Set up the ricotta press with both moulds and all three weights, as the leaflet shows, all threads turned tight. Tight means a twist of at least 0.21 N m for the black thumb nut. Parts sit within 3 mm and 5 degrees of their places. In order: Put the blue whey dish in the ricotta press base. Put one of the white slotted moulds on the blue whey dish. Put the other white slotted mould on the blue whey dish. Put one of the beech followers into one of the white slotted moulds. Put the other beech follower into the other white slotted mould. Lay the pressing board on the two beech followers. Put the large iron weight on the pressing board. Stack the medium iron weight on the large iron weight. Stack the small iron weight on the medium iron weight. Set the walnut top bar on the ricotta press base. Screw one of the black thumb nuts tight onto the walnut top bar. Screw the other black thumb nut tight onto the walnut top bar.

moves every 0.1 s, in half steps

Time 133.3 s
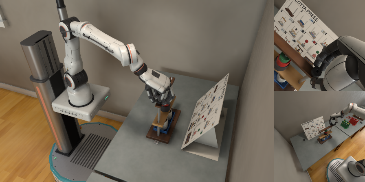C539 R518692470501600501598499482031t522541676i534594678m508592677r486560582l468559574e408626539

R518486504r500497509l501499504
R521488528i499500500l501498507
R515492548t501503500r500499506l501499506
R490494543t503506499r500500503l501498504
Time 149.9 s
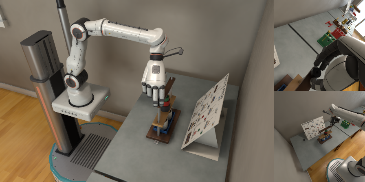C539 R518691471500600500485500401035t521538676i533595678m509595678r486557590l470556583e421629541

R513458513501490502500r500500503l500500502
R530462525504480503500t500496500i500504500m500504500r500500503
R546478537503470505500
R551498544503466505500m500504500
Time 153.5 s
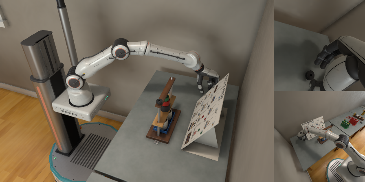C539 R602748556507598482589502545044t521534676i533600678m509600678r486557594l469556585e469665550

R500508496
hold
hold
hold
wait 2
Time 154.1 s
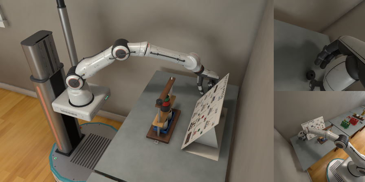C539 R603750556508598483589500545044t521534676i533600678m509600678r486557594l469556585e469665549

R496498497
hold
hold
hold
R498516496
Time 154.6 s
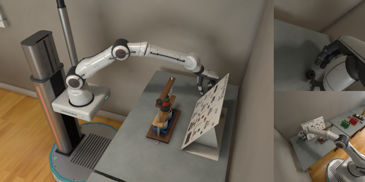C539 R603750556508598483589500545044t521534676i533600678m509600678r486557594l469556585e469665549

R500532496t500501500i500498500m500497500
R500538496t500504500i500496500m500495500
R498526496
R498512496t500499500i500501500m500500501
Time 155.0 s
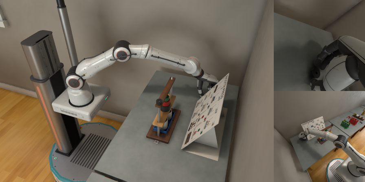C539 R603756555508598483589500545039t521536676i533597678m509596678r486557594l469556585e470667549

Rt500504499i500498499m500498499r500500499l501500499
Rt501511498i500495499m500494498r500500496l501500496
Rt501514497i499493499m500493497
Rt501517495i499491498m500492497r500500496l501501496
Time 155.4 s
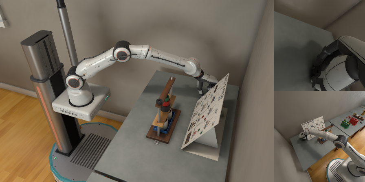C539 R603758555508598483589500545025t522545675i533593677m509591676r486557590l470556582e470668549

Rt501517495i499490498m499492497r500500496l501501496
Rr500500496
Rt501516496i499489498m500491498r500501496l500501497
Rt502517495i498488497m500491498r500501496l500501497
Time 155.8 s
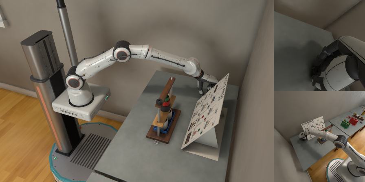C539 R603757555508598483589500545022t522547674i534592677m508589676r486557586l470557577e470668549

Rt502518495m500490497r500501496l500501497
Rt502519495i498487497r499501496l500501497
hold
Rt501520494r499502498l500501498
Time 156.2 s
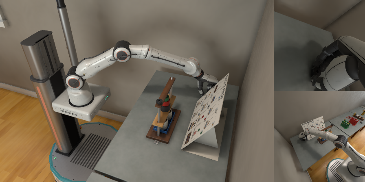C539 R603757555508598483589500545022t522546675i533591678m509588676r486558581l469559574e470668549

hold
R497496499
R497482499r500502499
R496462500500498500500
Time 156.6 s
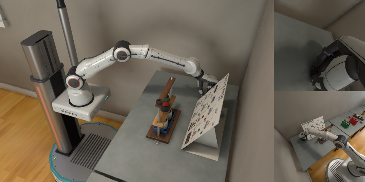C539 R603757555508598483589500545022t522546675i533591678m509588676r486560580l469559573e470667549

R490434503500494500500
R482418505498490501500
R470408495499486503500
R461406481500482504500
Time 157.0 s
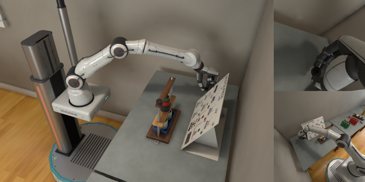C539 R600740555509598483586501552022t522546675i533591678m509588676r486561580l469559572e466661548

R455410469500480504500
R450414463500478504500
R444418456503478505500
R442422455503478505500
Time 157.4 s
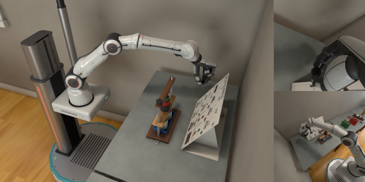C539 R590722548510598484576503565022t522546675i533591678m509588676r486561580l469559572e459652544

R438424457503478505500
R435428459502480504500
R431430456502480504500
R429432457502480504500
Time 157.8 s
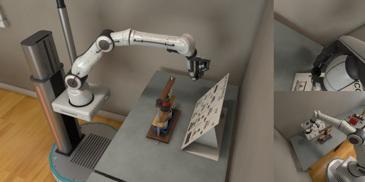C539 R576706539512598487565502576022t522546675i533591678m509588676r486561580l469559572e450645540

R427438458502480504500
R423440458501480502500
R419442460501482502500
R419444463501482502500
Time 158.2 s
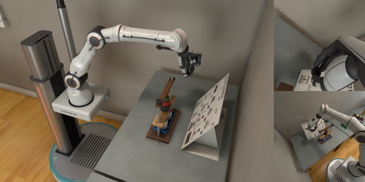C539 R560693530515598489553501585022t522546675i533591678m509588676r486561580l469559572e440638537

R417448464503482501500
R414456463503482501500
R424474469501484502500
R438492475501488502500
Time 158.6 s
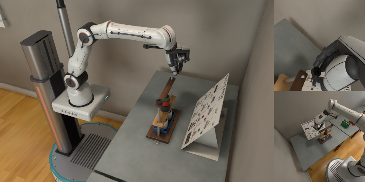C539 R544684523518598492541499591022t522546675i533591678m509588676r486561580l469559572e429633536

R463508485501494502500
R485514496
R496510502
R498504501499500503500
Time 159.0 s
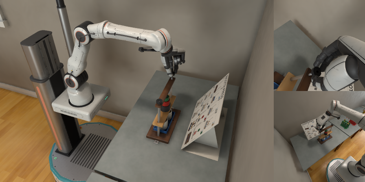C539 R539686521519598493538499592022t522546675i533591678m509588676r486561580l469559572e426632536

hold
hold
R498504496
R498510496500502500500
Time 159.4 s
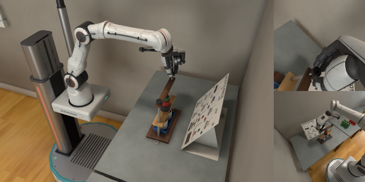C539 R539687521518598493538500592022t522546675i533591678m509588676r486561580l469559572e427632536

R498510496500516500500
R498506501500530500500
R496504502500536500500
R496504502499536498500
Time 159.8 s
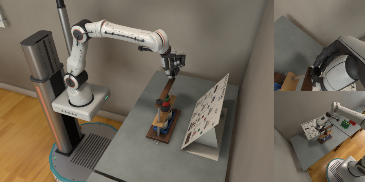C539 R539689521515598491552500585022t522546675i533591678m509588676r486561580l469559572e422630539

R496502502499536498500
R496500502499536498500
R498500501499536498500
R498498501498534496500
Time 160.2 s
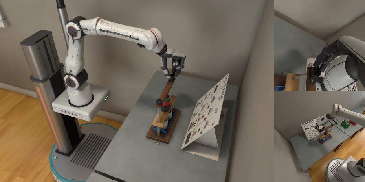C539 R539690521511598487576500565022t522546675i533591678m509588676r486561580l469559572e415627543

R497498499498520496500t502520494i498487496m500492498
R497498499
hold
hold
